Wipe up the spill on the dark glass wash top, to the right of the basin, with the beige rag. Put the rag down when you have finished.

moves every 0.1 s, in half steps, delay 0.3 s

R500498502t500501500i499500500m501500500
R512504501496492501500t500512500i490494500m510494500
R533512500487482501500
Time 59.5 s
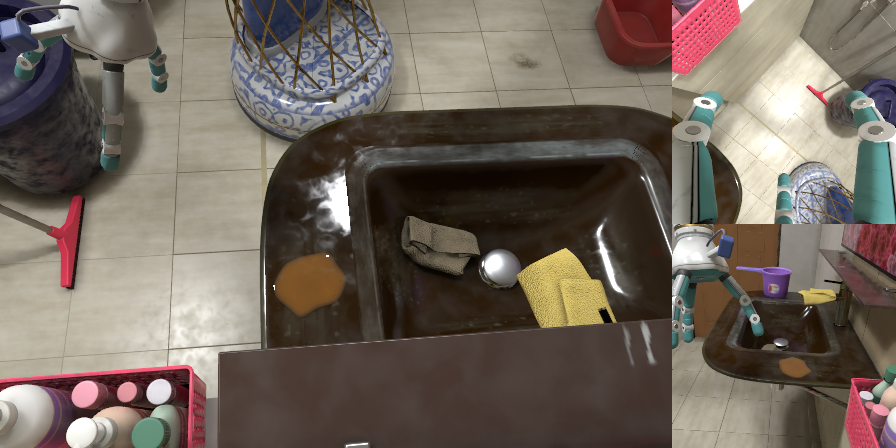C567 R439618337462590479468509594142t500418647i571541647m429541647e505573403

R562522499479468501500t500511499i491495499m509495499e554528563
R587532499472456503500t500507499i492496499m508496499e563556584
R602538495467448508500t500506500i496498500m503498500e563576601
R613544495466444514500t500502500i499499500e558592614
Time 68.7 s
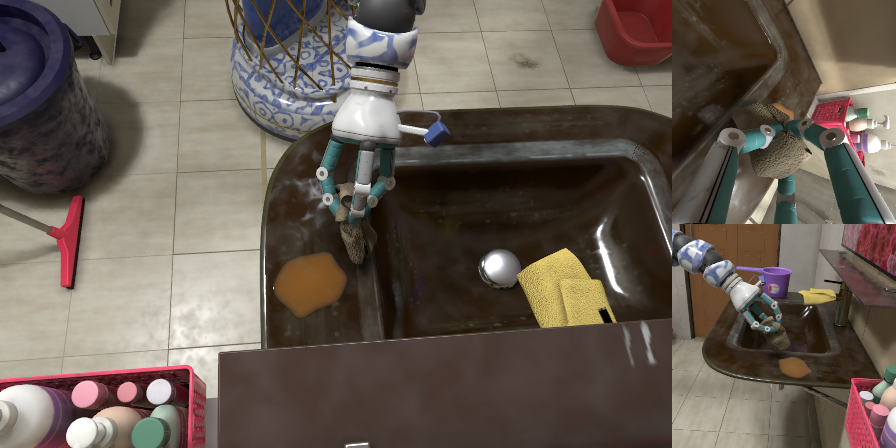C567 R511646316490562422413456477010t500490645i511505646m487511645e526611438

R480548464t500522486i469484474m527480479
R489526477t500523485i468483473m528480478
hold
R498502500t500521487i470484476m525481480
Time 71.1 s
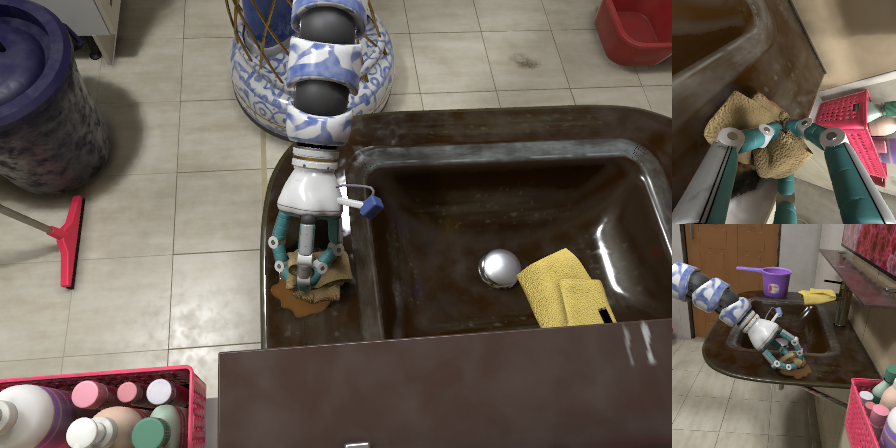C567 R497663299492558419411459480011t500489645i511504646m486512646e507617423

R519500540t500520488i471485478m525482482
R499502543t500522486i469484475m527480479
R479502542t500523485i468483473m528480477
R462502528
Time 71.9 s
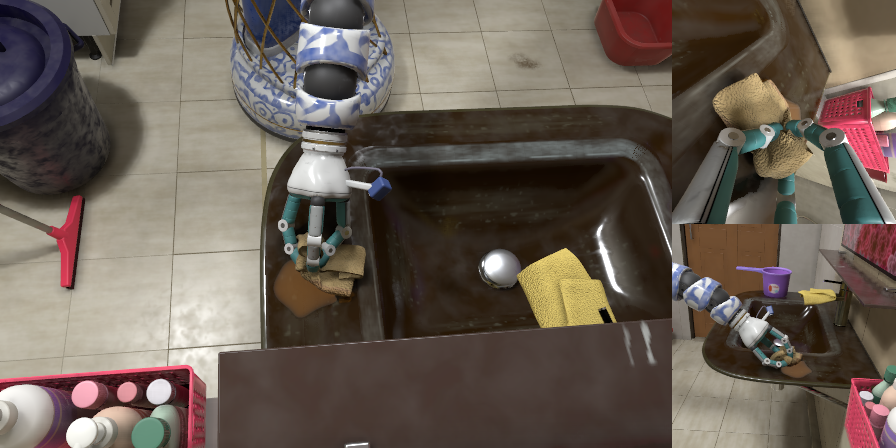C567 R499664306493558419411460479010t500490645i511504646m487511645e510619430

R488504451
R512502453t500510495
R529500458
R545502476
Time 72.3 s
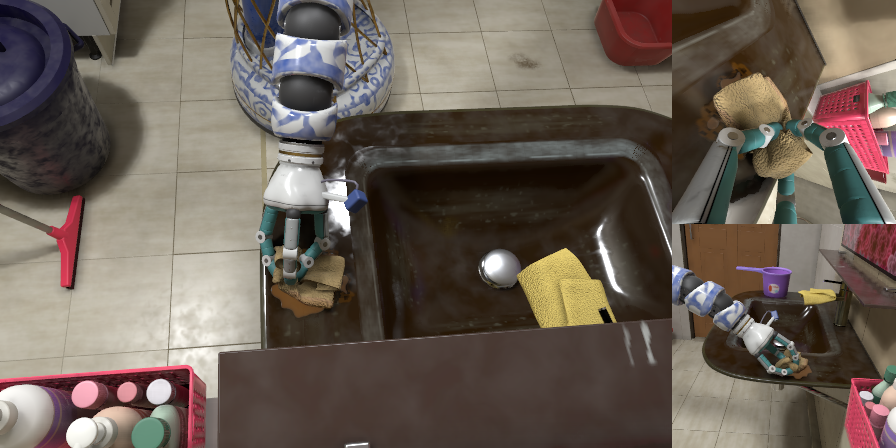C567 R492664301493558419411460479011t500489645i511504646m486511646e504619426

R555500495
R559500513t500512494i482492488m514488491
R558500525t500514492i478490485m518486488
R548500537t500517491i475488483m521484486
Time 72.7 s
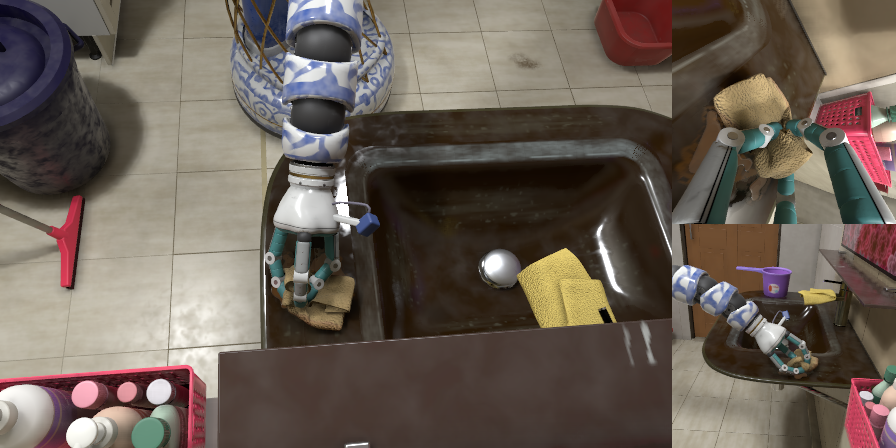C567 R497664294492558419411460479011t500489645i511504646m486512646e504616418

R537500549t500519489i473486480m523483483
R519500556t500521487i470485476m526481480
R501500560t500523485i468483473m529480477
R483502558
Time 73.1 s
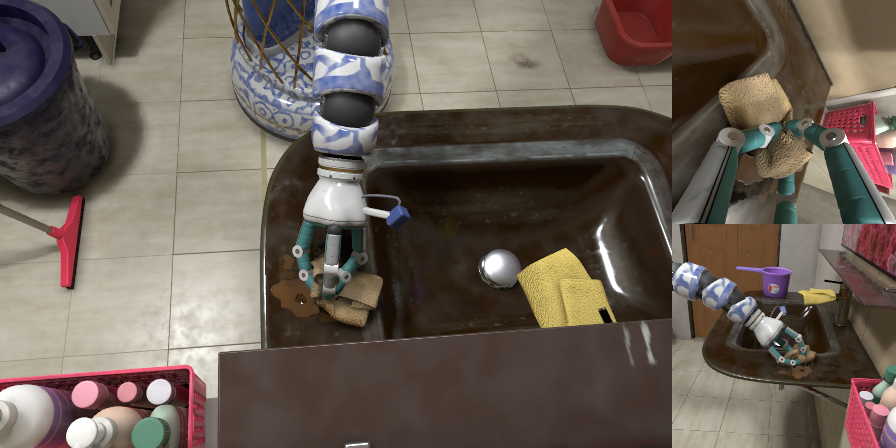C567 R506664298493558419411460479011t500490645i511504646m487512645e511616421

R468502554m528480477
R454502536
R446502517
R438500499
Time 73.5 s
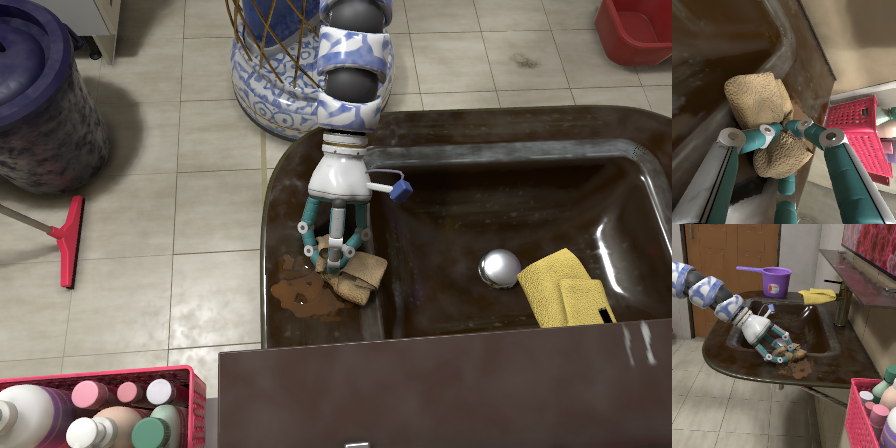C567 R506665307493558419411460479010t500490645i511504646m487511645e514619430

R437500488
R442500477
R449500466
R460500455
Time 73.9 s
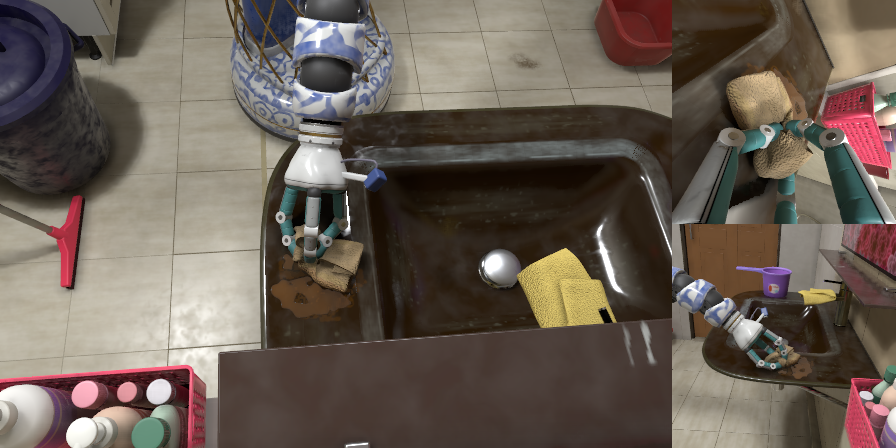C567 R498665310493558419411460479010t500490645i511504646m487512645e509621434

R472500448
R493500445
R513500448
R531498452
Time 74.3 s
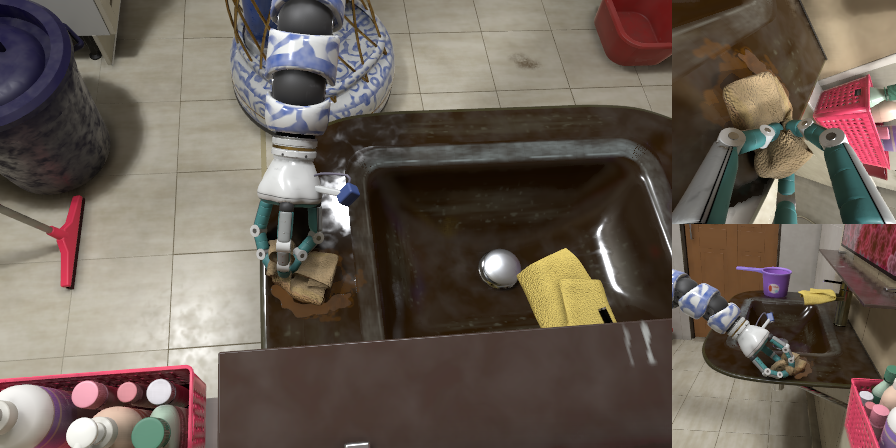C567 R490665303493558419411460479010t500490645i511504646m487512645e502621428

R543500461
R552500480t500520487i470485476m525481480
R559500496t500523485i468483473m528480477
R561500511
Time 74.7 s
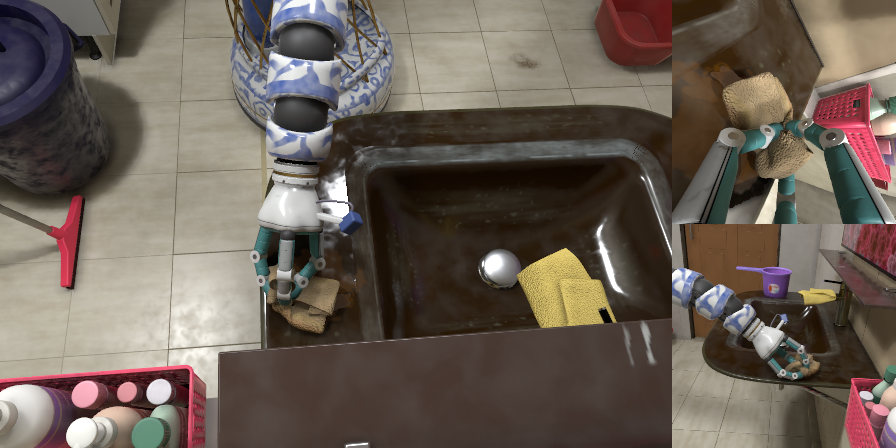C567 R492665294492558419411460479010t500490645i511505646m487512645e500618419

R558500523
R549498527
R538500528
R524500520
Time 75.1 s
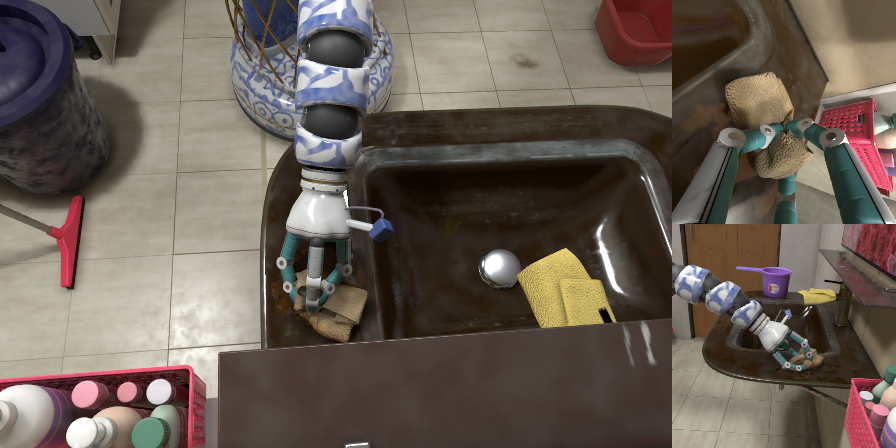C567 R501665293492558419411460479010t500490645i511505646m487512645e505616417

hold
hold
hold
hold
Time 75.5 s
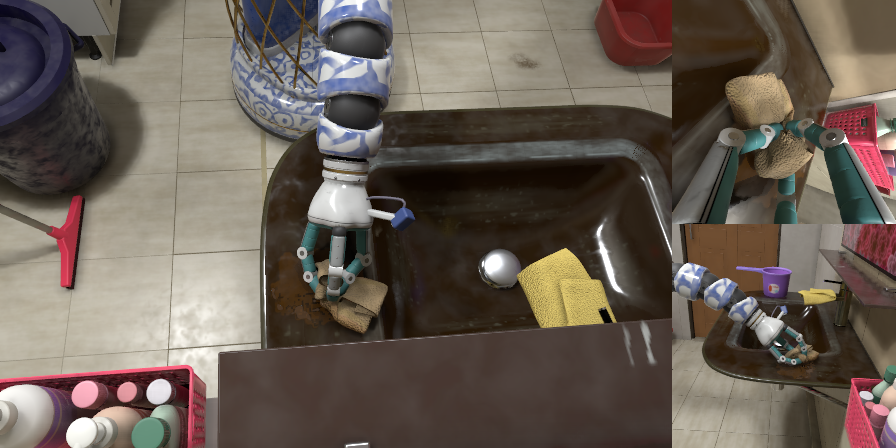C567 R507665297493558419411460479010t500490645i511505646m487512645e510617420

R506480510
R515460514
R530436520
R547422526502500500500t500518489i473486480m522483484
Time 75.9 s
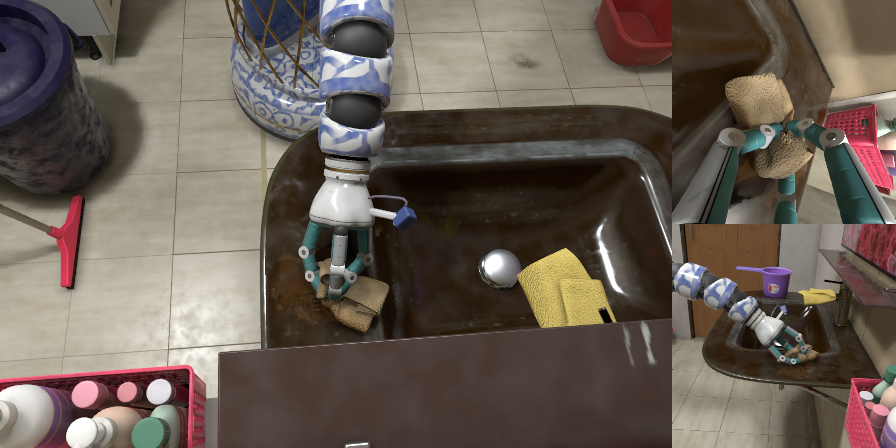C567 R508665297493558419411460479010t500490645i511505646m487512645e511617421

R573422531t500513493i479489486m516486489
R594432536504502499500t500516491i476488483m520484486
R614458537504502499500t500519489i473486479m523483483
R619488536506502500500t500521487i470485476m526481480
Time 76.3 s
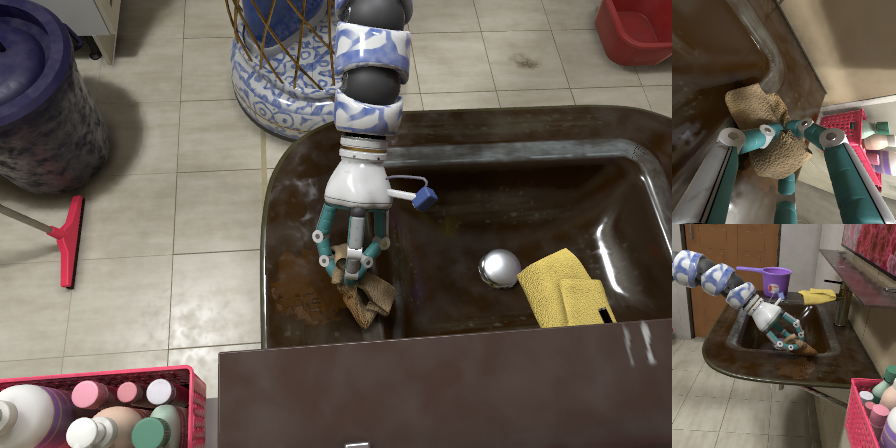C567 R514655300493559419411460479010t500490645i511504646m487512645e516615424

R612530528t500523485i468483473m528480477
R598568521504500499500
R578598511t500518489i473486480m523483484
R558616506t500519489
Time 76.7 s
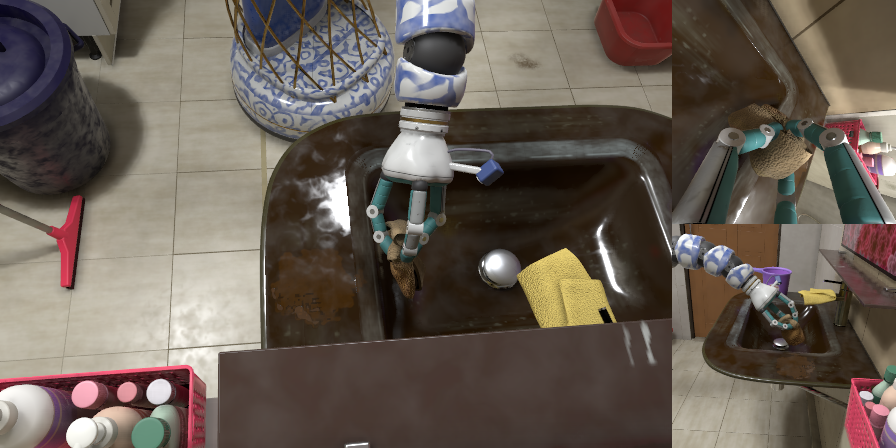C567 R533649306492561421411461478010t500490645i511504646m487511645e529610428

R539616502502500500500t500521487i470485476m526481480
R523608498t500523485i468483473m528480477
R517590496
R508580500
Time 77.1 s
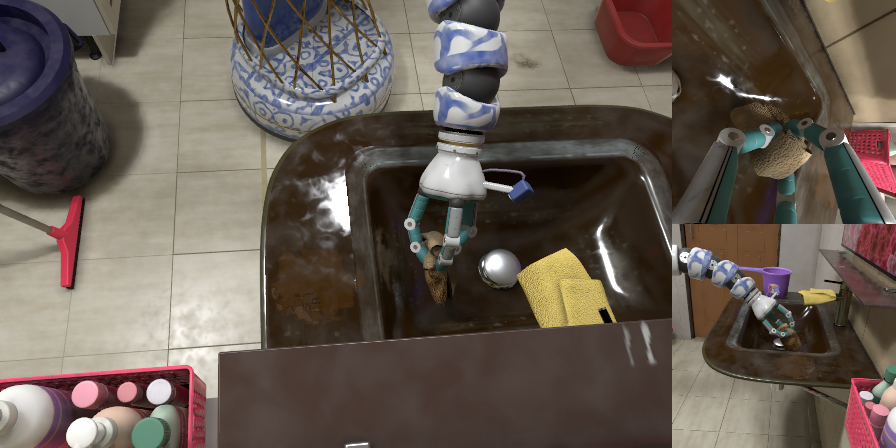C567 R546666308492562422411461478010t500490645i511504646m487511645e533613427

R503558497
R502542499
R499522498
R499512504t500518489i473486480m523483484
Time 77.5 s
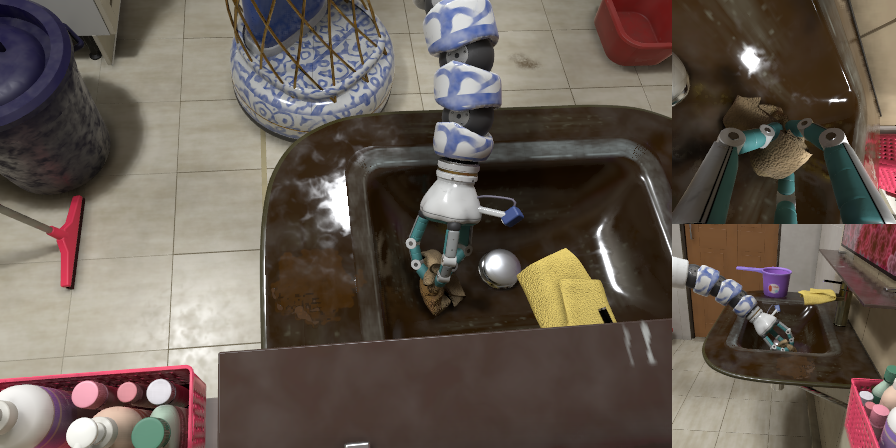C567 R549682307492563422411461478010t500490645i511504646m487511645e532617421

Rt500513493i480490487m515487490
Rt500510495i484492490m512489493
hold
hold
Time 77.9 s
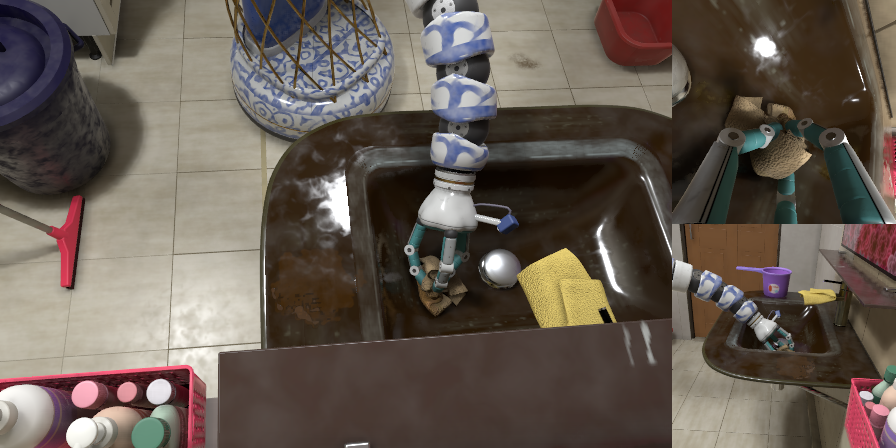C567 R549686306492563422411461478010t500490645i511504646m487511645e531617418

R500478502t500513493i480490487m516487490
R498454501t500516491i477489484m519485487
R491426502t500518489i474487481m522483484
R483406504498500500500t500516491i477489484m519485487
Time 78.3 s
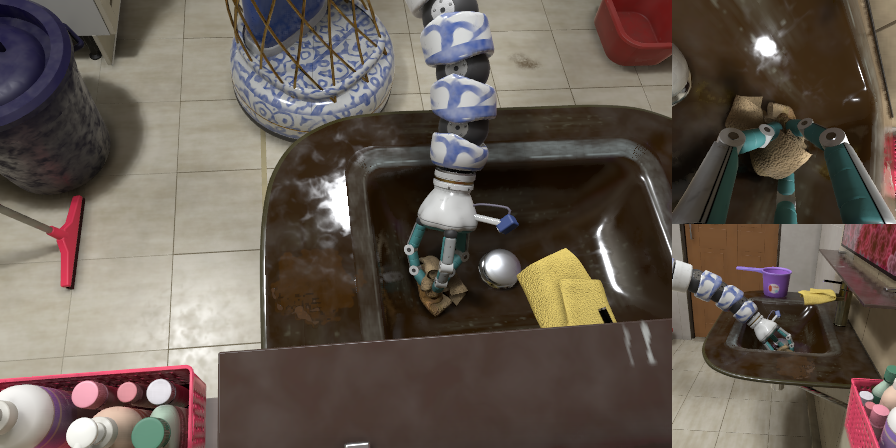C567 R549686306492563423411461478011t500489645i511504647m486512646e531617418

R468384502t500518489i474487481m522483484e508476535
R455378505496500499500t500520487i471485477m525482481e507472537
R434384510t500523485i469484474m528480478e499474535
R418390508496500501500t500524484i468483472m529480476e488480530
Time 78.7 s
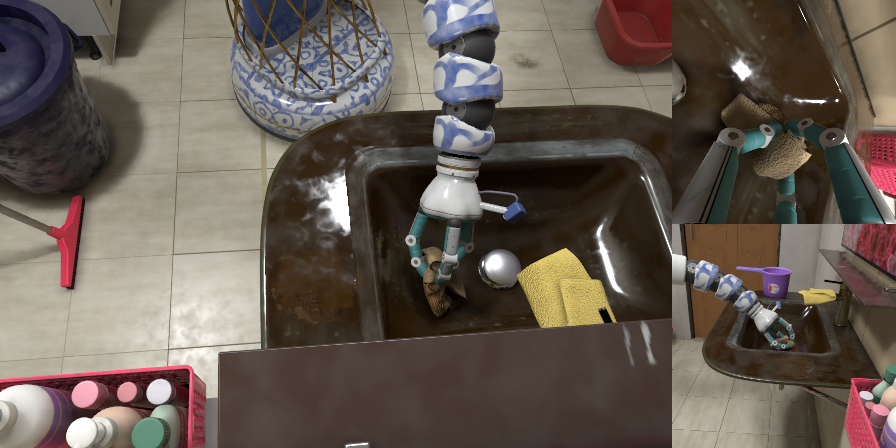C567 R548674306493563423411461477011t500490645i511504646m487512646e532616422

R398410511m528480477e473488526
R385430516495500503500e461498523
R374450516
R368466516
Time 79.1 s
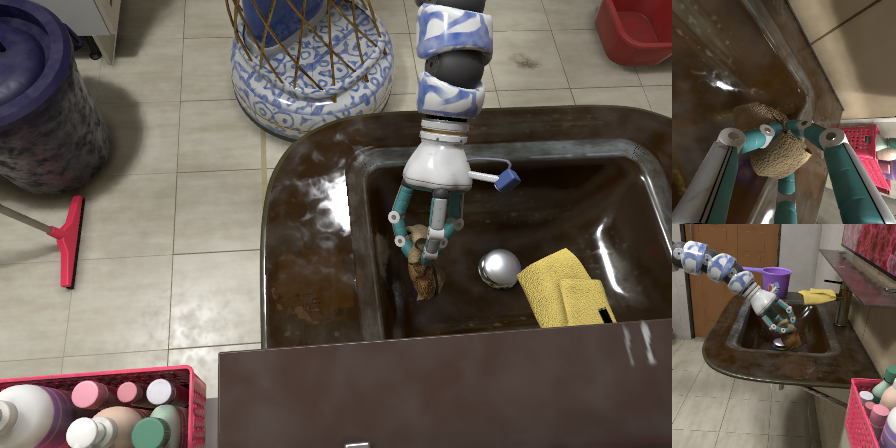C567 R536655308493562422410462477010t500490645i511504646m487511645e532611428

R365486513496502501500
R365498505
R370518492t500521487i470485476m526481480
R379536480498500501500t500516492i476488484m519485487
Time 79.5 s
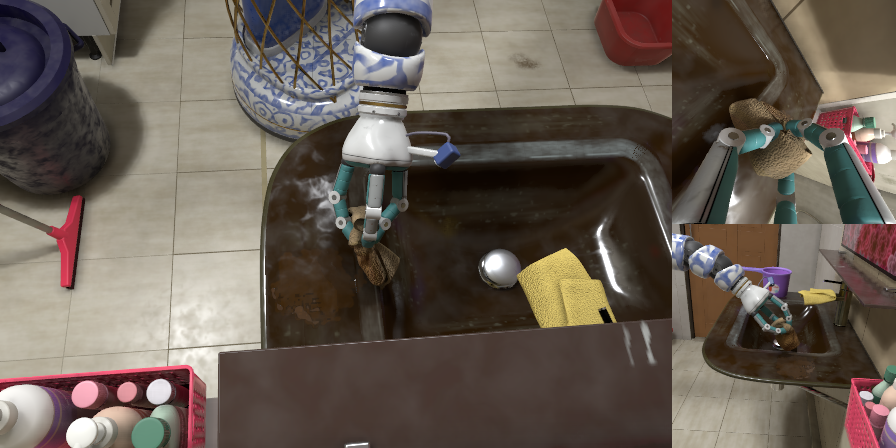C567 R514647310493560421411460478010t500490645i511504646m487511645e524612432

R405554470498500501500t500510495i484492490m512489493
R433562464t500511494i482491488m514488491
R462558464t500515492i478489485m518486488
R479548470t500518490i475488482m521484485
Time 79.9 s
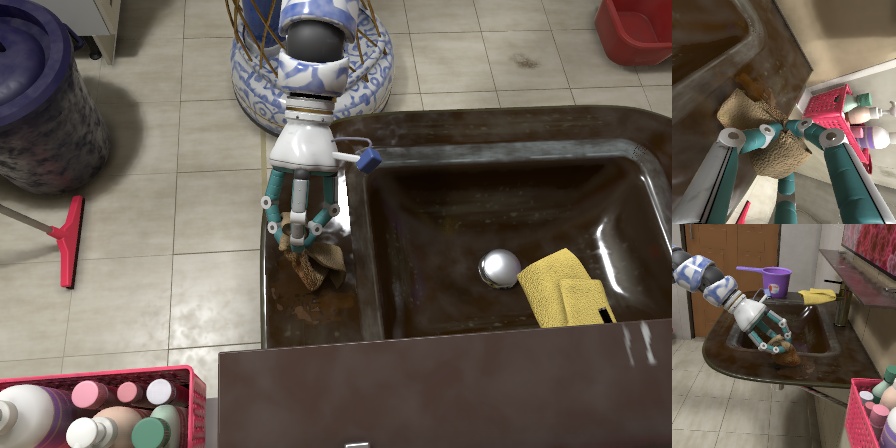C567 R493651308492559420411460479010t500490645i511504647m487511646e509616431

R492532483t500520488i472486479m524482482
R498512493t500522486i470484475m527481479
Rt500521487i471485477m525482481
Rt500515492i477489485m518486488
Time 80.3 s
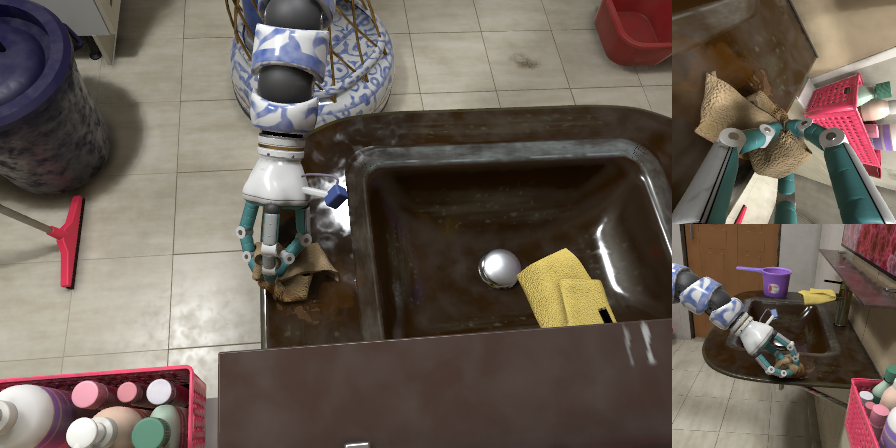C567 R486661301492559419411459479011t500490645i511504647m487512646e500619425

Rt500510495i483492490m512489492
hold
R500500498498500500500
R498506491
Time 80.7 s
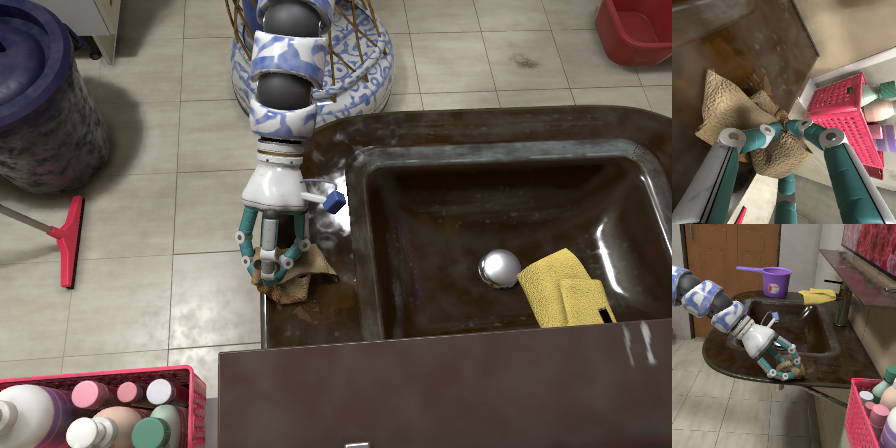C567 R486662301492559419411459479011t500490645i511505647m487512646e499619424

R496512483
R496512474498500500500
R497508464
R498502458t500512494i481491488m515487491
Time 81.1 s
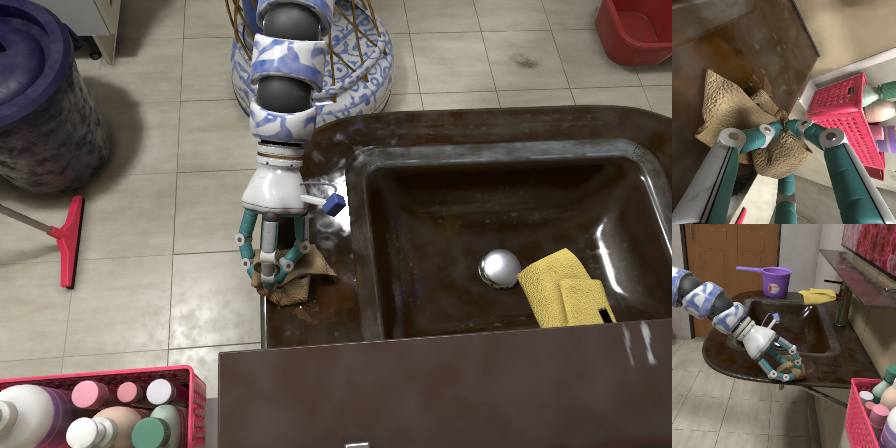C567 R486663300492558419411459479011t500489645i511505647m486512646e499619424

R505502456t500515492i478489485m518485488
R509500455t500517490i475487482m521484485
R518500453t500519488i472485478m524482482
R528500455t500522486i469484475m527480479
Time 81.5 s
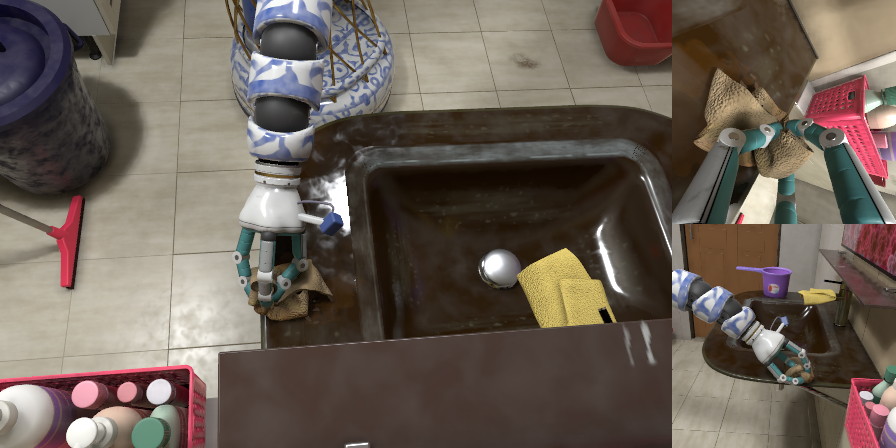C567 R485664293492558419411459480011t500490645i511505647m486512646e497618418

R538500464t500524485i467482472m529479477
R548500473
R558500484
R560500499
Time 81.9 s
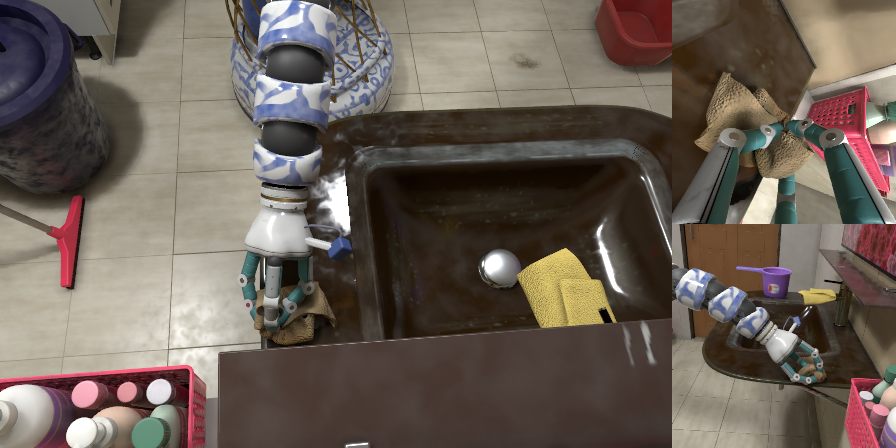C567 R488664285492558419411459480010t500490645i511505647m487512645e496614410

R558500515
R548502529
R533502541
R514502549
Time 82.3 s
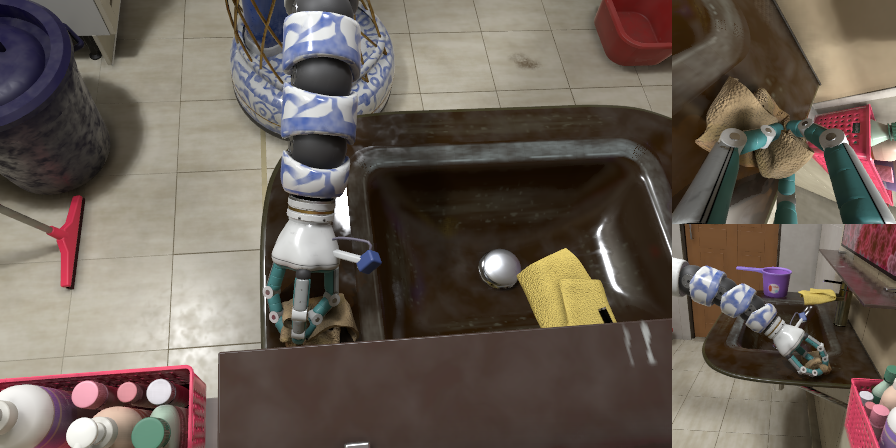C567 R497664282492558419411459480010t500491645i511505647m487512645e500611406

R494502548
R475502543
R457502532
R448504518t500523484
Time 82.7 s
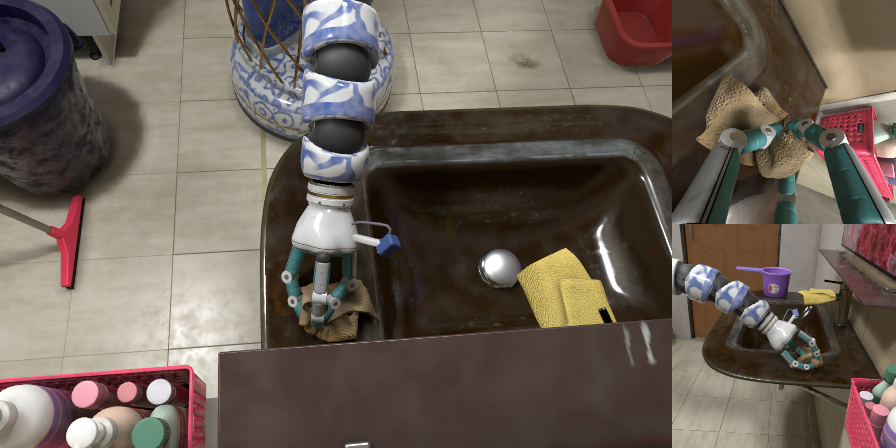C567 R502665289492558419411460480010t500491645i511505647m487512645e505614411

R444502500
R447502482
R462502470
R485500461
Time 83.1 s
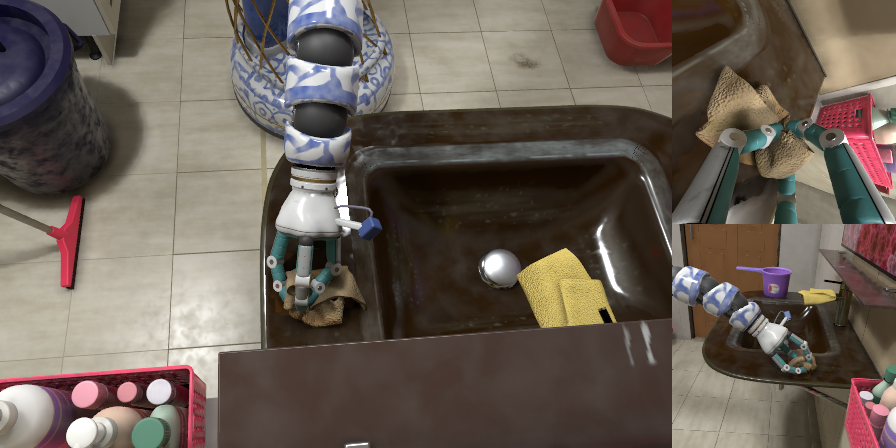C567 R496665293492558419411460480010t500491645i511505647m487512645e503617417

R509500463
R532500471
R545500485
R551500501
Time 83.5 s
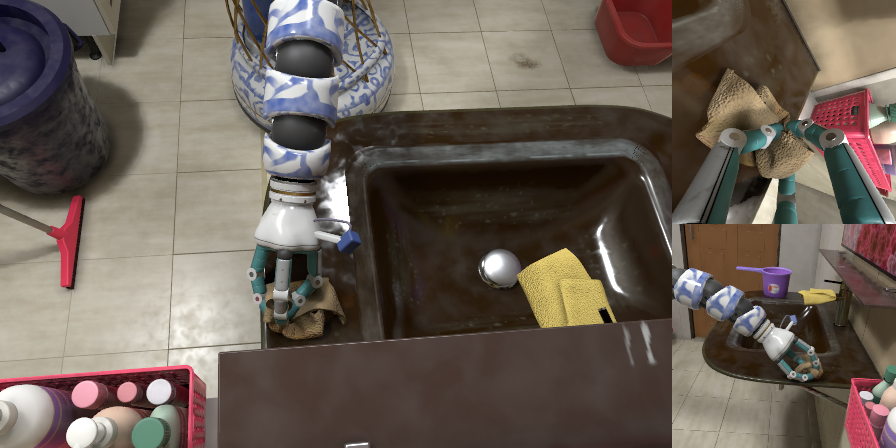C567 R490665288492558419411460480010t500491645i511505646m487512645e498615412

R543500509
R527500509
hold
hold
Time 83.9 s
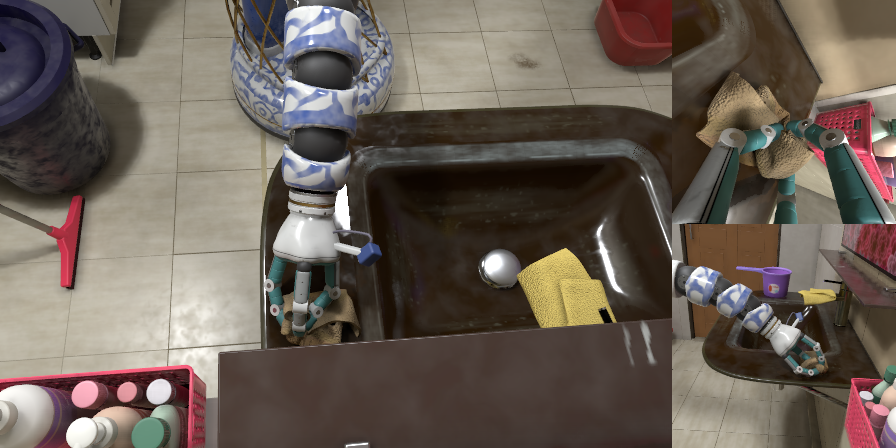C567 R497665285492558419411460480010t500491645i511505647m487512645e500613408

hold
R508482508
R517462515
R531440522
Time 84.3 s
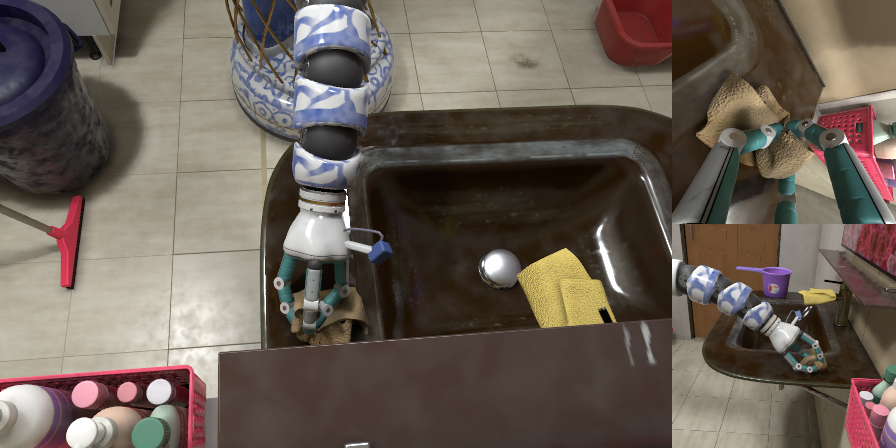C567 R500665285492558419411460480010t500491645i511505647m487512645e502613409

R546426530500500500500t500521487i470484476m526480480
R570430542502500500500t500517490i474486481m522483485
R590436552502500500500t500520487i471485477m525481481
R605456559504500501500t500522485i468483473m527480478
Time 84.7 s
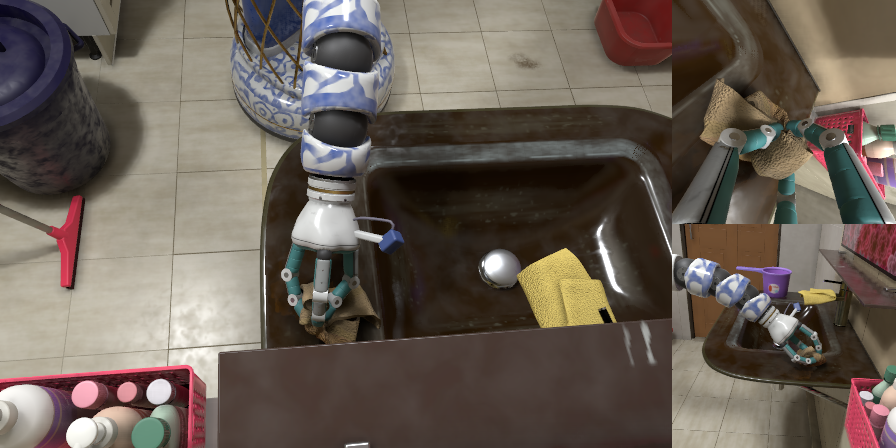C567 R503658288492558419411460480010t500491645i511505647m487512645e505613411

R611470559504502501500t500523484i467482472m529479476
R615496560506502500500
R616518556t500521486i470484475m526480479
R603548549504500499500t500516491i476487483m520484487
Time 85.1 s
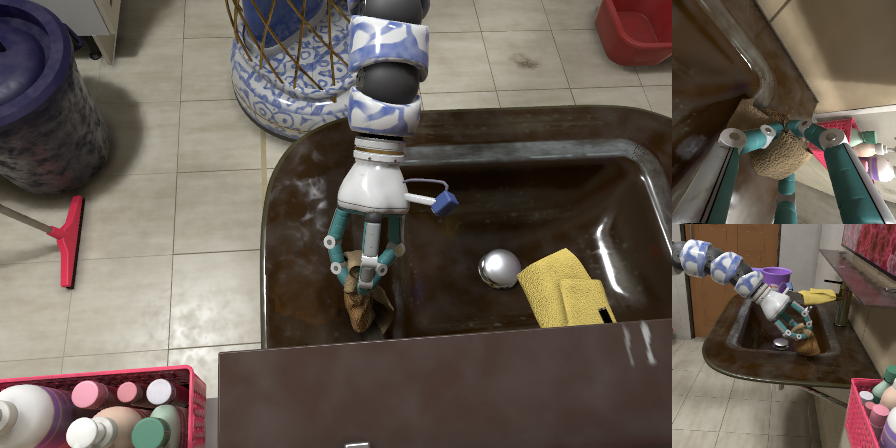C567 R518649296493559420411460479010t500491645i511505647m487512645e517611418

R589576539504500501500t500510495i483492490m512488493
R572600526
R558610515t500512494i481491488m515487491
R540608506t500515492i478489485m519485488
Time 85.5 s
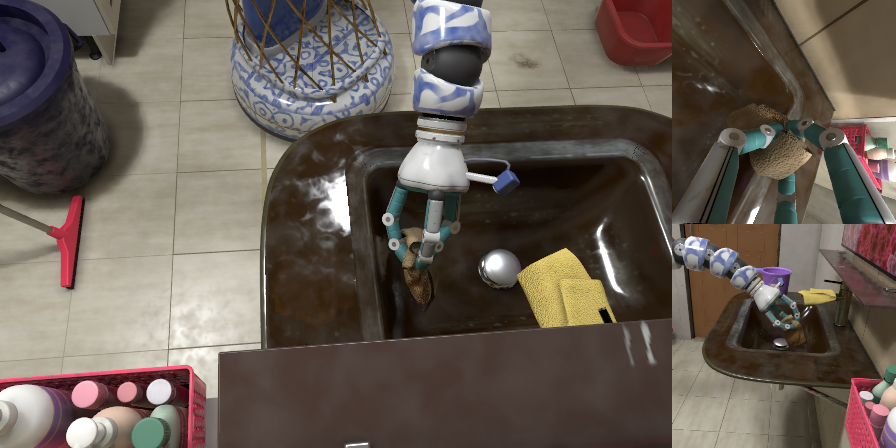C567 R537653305492562422411461478010t500490645i511505647m487512646e529611425

R529598501t500518490i474487482m522483485
R519584499502498499500t500520488i472485479m525482482
R510574501t500522486i469484475m527480479
R507554498t500525483i467482471m530479475
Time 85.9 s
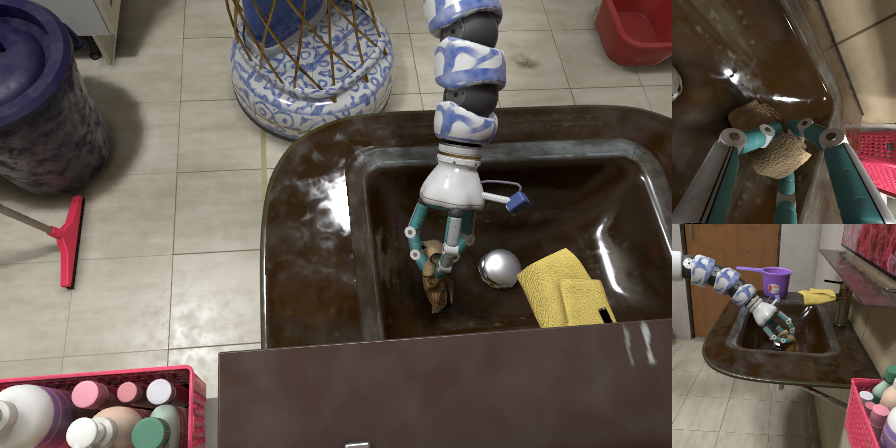C567 R547672307491562422411460478011t500490646i511505647m487512646e532616425

R504540499500500498500
R502520499m529479476
Rt500519488i472486479m523482482
Rt500514493i479489486m516486489
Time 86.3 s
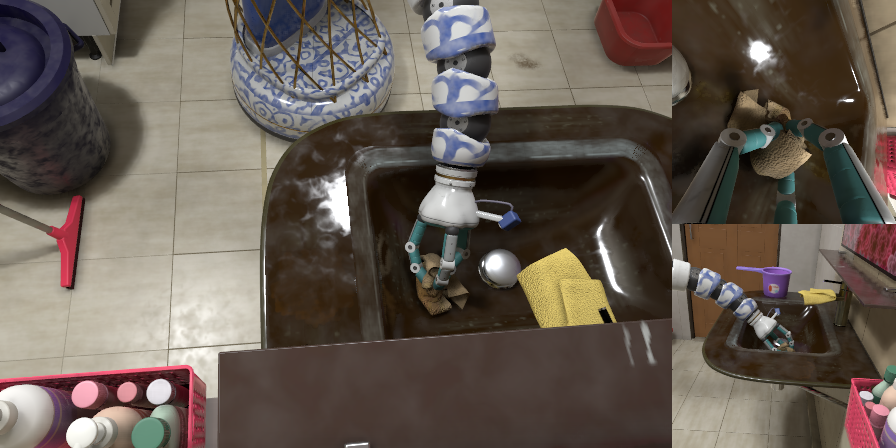C567 R550685306492563423411461477010t500490645i511505647m487511646e531618420

R500500502t500511495i483492490m513488492
hold
Rt500514492i479490486m517486489
Rt500515492i478489485m518485488
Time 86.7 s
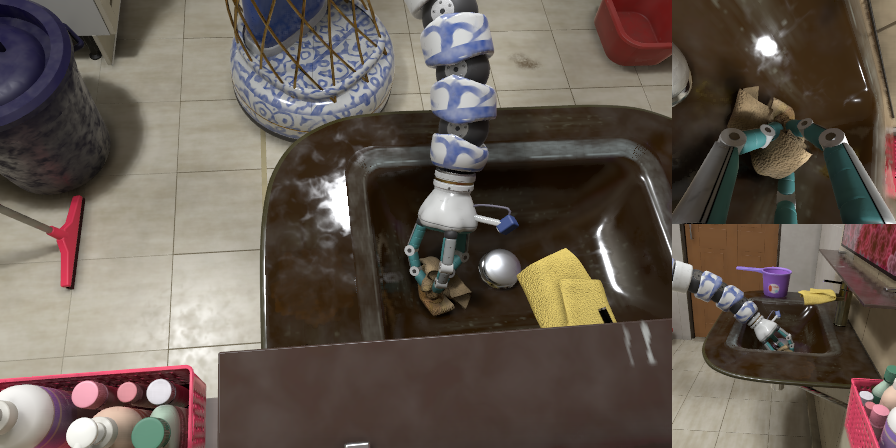C567 R549687306492563423411461477011t500490646i511505647m487512646e531618418

R500494502t500500498i491497494m506492495
R500492502t500473503i519513502m481507502
R500488502t500459502i535522501m464517501
R500486502t500455500i540525500m462520500
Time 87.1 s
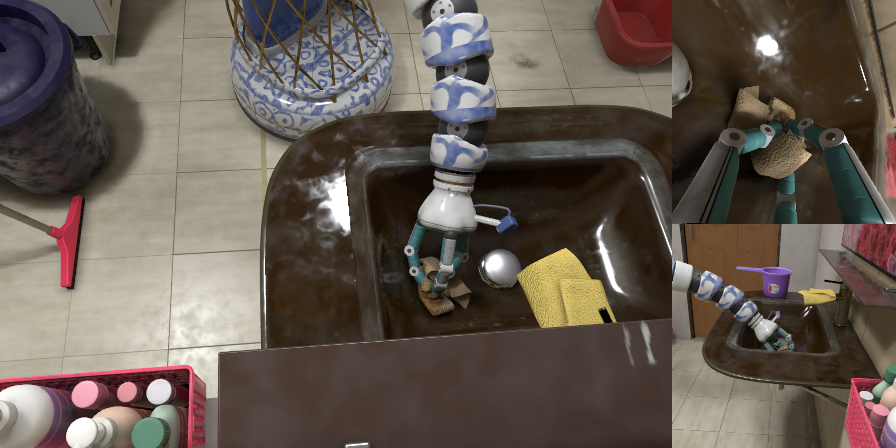C567 R549687306492563423411461477011t500490646i511505647m487512646e531618418

R499480504t500470497i531518497
R495480505t500487498i515509497m474513497
R492472506i505503499m476511497
R493460511m477510496
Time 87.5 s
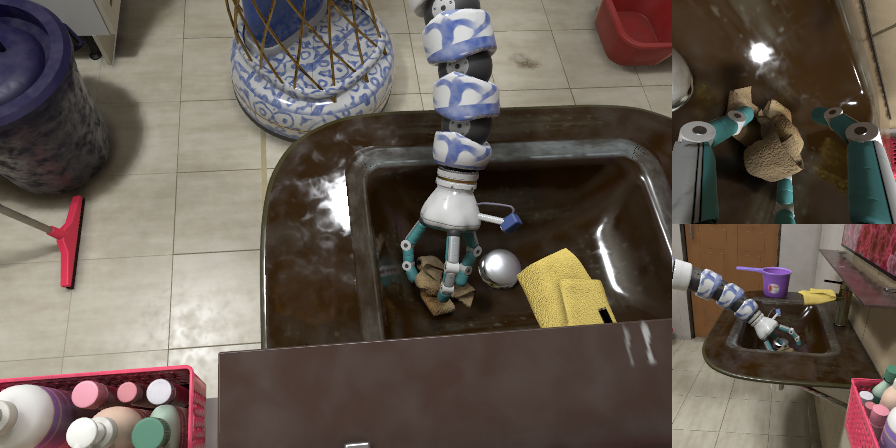C567 R550684306493563423411461477081t500447648i543525648m464523647e531617419

R498438516498500500500i499500500m480509496
R502418525t500501500m484509496e517488546
R501396535496500501500m494504499e528484561
R504386550496500501500m508496502
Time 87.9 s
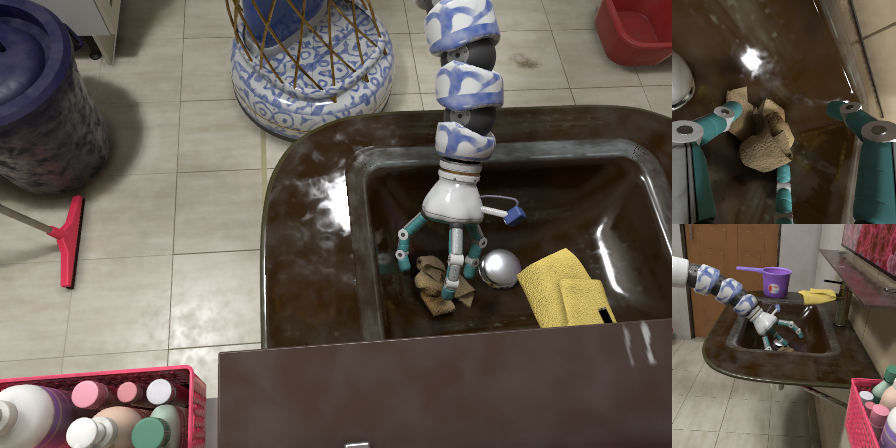C567 R550680307492563423411461477106t500440646i553530646m445530645e532617421

R504376557492500500500m512494503
R504376565491502502500m512494503
R504390567491502502500
R504404559493502502500
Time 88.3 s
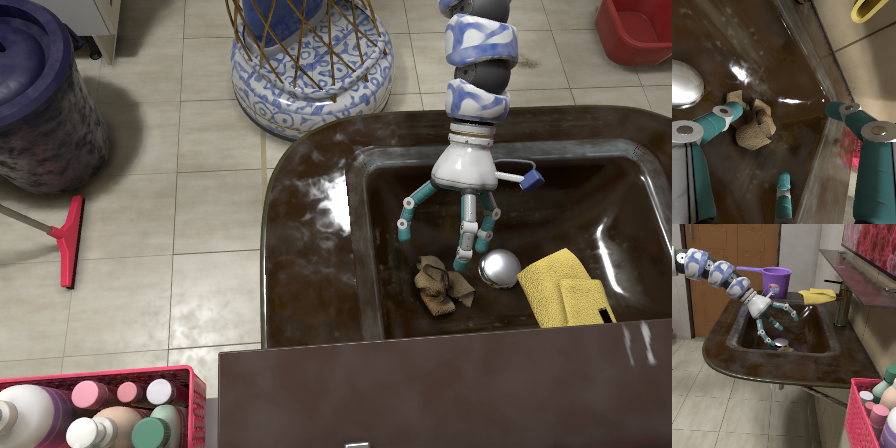C567 R551662313493562422411461477110t500440646i552530646m439534644e536615431

R504432550495502503500
R503446536
R502468523496500501500
hold
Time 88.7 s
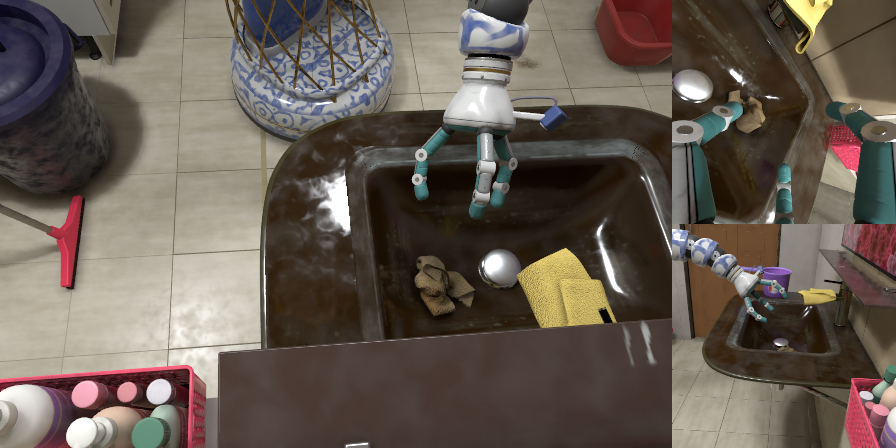C567 R551645324493559420411460479104t500440646i552530646m448530646e541612444

hold
R501496502
hold
hold
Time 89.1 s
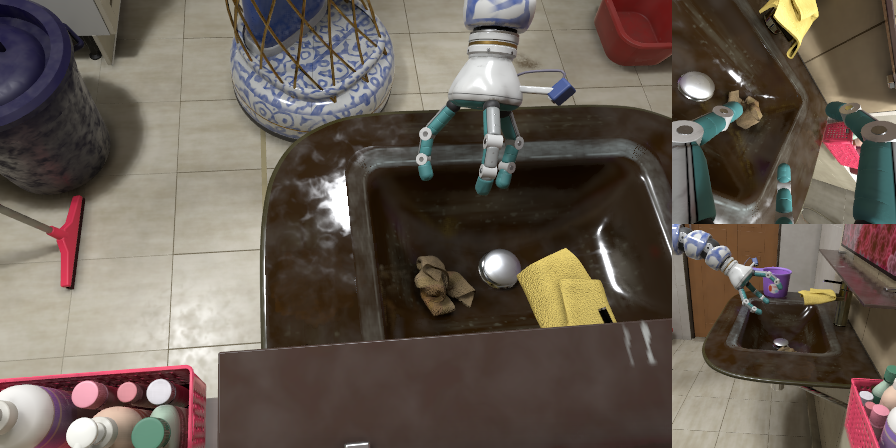C567 R551640327492558419411459479104t500440646i552530646m448530646e543611449

hold
hold
hold
hold
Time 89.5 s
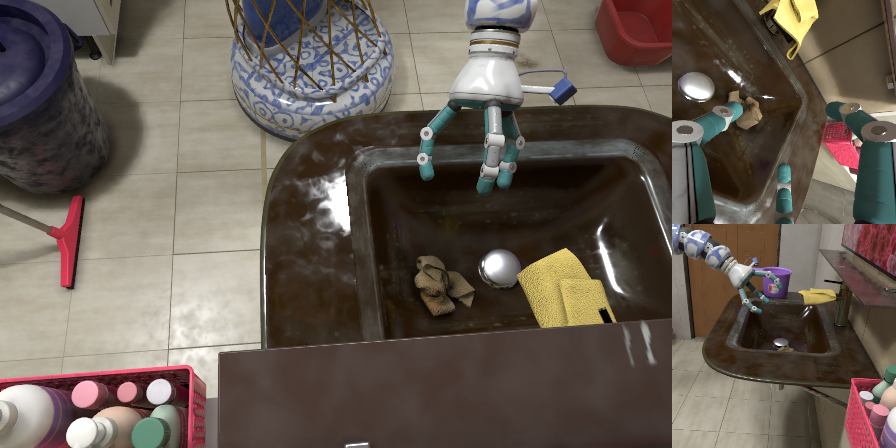C567 R552640327492558419411459480104t500440646i552530646m448530646e543610449

hold
hold
hold
hold
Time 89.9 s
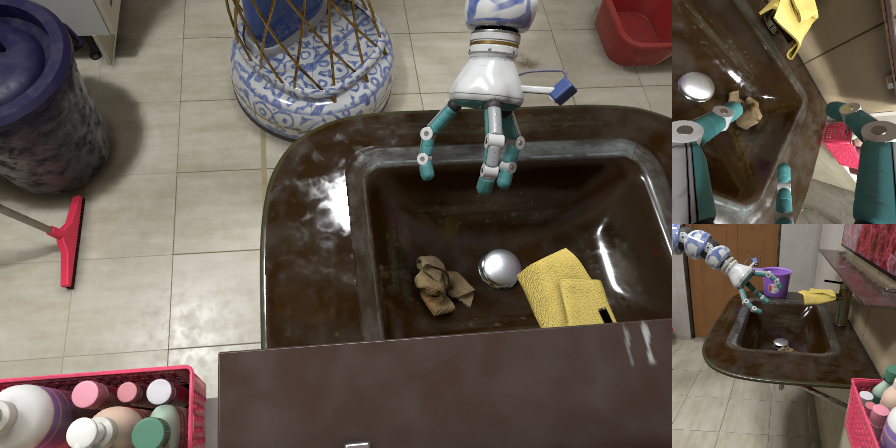C567 R552640327492558419411459480104t500440646i552530646m448530646e543610449

hold
hold
hold
hold
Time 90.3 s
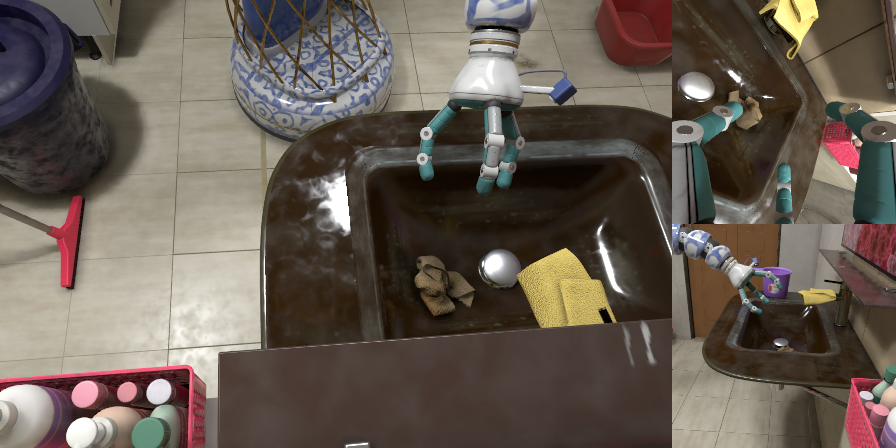C567 R552640327492558419411459480104t500440646i552530646m448530646e543610449

hold
hold
hold
hold
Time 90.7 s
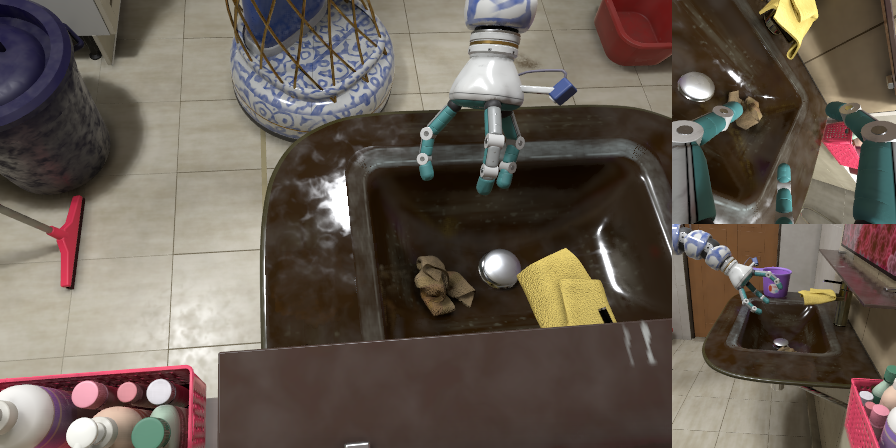C567 R552640327492558419411459480104t500440646i552530646m448530646e543610449

done
